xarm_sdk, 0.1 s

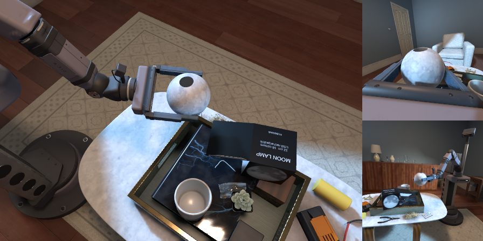R 377 -604 732, 48 -88 -6, -86 -45 -23, 120. Camera 29 -801 1287, 41 29 -86, 56 -83 -1
arm.set_servo_cartesian([377.3, -603.7, 732.5, -105.2, -76.0, -136.7])
arm.set_gripper_position(794)

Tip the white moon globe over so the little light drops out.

arm.set_servo_cartesian([332.8, -643.5, 734.1, -93.0, -74.6, -153.5])
arm.set_gripper_position(752)
